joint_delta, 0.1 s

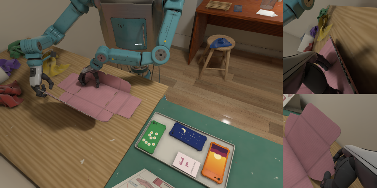R joints 40 46 -21 101 50 -74 25, 560 -310 95, -2 17 -98, 100 5 -1, 13, tips 18 28 106, 17 69 109, 7 44 76. L joints 55 -3 -74 87 39 -61 -19, 405 -182 17, 30 -3 -95, 5 100 -1, 70, tips 13 -4 124, 20 -90 125, 4 -88 125. Torso joints 271. Base. Camera 979 289 664, -63 -19 -75, -22 97 -6

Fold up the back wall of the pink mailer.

R503495494496496498502498t500500500i500498499m499500503 L495502495482503510489499t503499501i502501500m500500500 T499 B500500500
